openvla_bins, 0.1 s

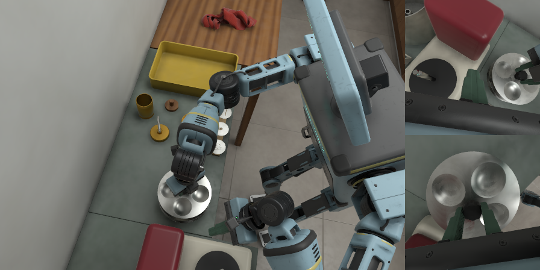R -58 176 1030, -8 48 88, 79 -50 34, 31. L 32 266 871, -68 44 58, -17 -87 47, 0. Base. Camera 1107, 6 -49 -87

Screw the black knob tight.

128 128 128 126 135 141 47 128 128 128 128 128 128 0 128 128 128
